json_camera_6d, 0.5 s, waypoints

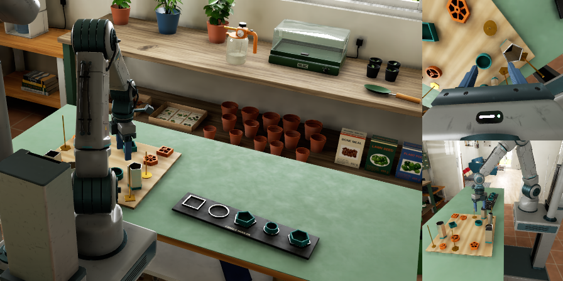R -290 35 1776, -6 87 49, 46 46 -76, 69. Base. Camera 1047, 6 -87 -49
{"arm": {"position": [-0.290, 0.035, 1.776], "rotation": [0.885, -0.180, 0.430, 0.461, 0.463, -0.757], "gripper": 0.069}, "base": [0.000, 0.000, 0.000]}

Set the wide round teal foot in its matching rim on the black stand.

{"arm": {"position": [-0.330, 0.078, 1.821], "rotation": [0.873, -0.192, 0.449, 0.484, 0.458, -0.746], "gripper": 0.069}, "base": [0.000, 0.000, -0.001]}
